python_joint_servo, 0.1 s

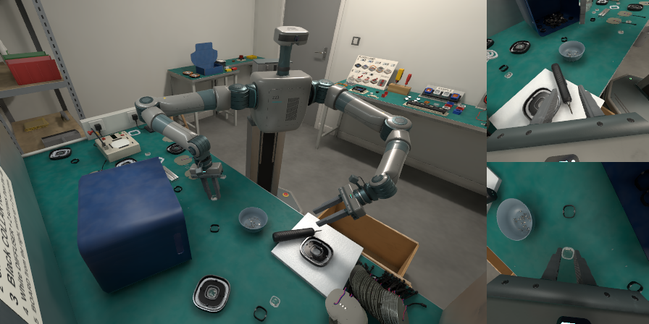R joints 85 85 -96 126 -93 71 64, 431 -424 90, 8 17 -98, -39 -90 -19, 30. L joints 85 22 -101 71 137 -57 104, 663 -39 112, -22 -70 -68, -96 27 3, 52. Torso joints 645. Base. Camera 1222 -496 825, -80 20 -57, 23 97 2
right.servo_j([1.482, 1.490, -1.676, 2.207, -1.616, 1.242, 1.122])
right.gripper.move(0.030)
left.servo_j([1.485, 0.385, -1.759, 1.238, 2.398, -0.997, 1.824])
left.gripper.move(0.052)
torso.move(0.645)
base.move(0.000, 0.000, 0.000)

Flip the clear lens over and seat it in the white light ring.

right.servo_j([1.427, 1.528, -1.677, 2.273, -1.487, 0.884, 1.065])
right.gripper.move(0.029)
left.servo_j([1.287, 0.523, -1.553, 1.437, 2.530, -0.989, 1.679])
